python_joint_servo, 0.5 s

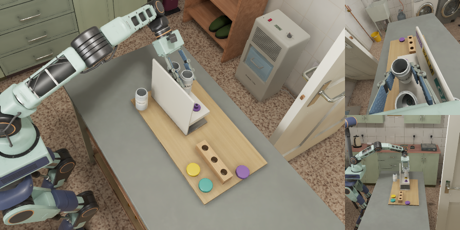R joints 16 54 46 71 98 -92 120, 662 -107 203, 11 -74 -67, -99 -15 0, 49. Torso joints 339. Base. Camera 110 -702 1142, 36 42 -83, 83 -55 8
arm.servo_j([0.271, 0.945, 0.806, 1.245, 1.712, -1.610, 2.096])
arm.gripper.move(0.049)
torso.move(0.339)
base.move(0.000, 0.000, 0.000)

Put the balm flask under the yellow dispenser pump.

arm.servo_j([0.283, 0.965, 0.823, 1.257, 1.689, -1.609, 2.115])
arm.gripper.move(0.040)
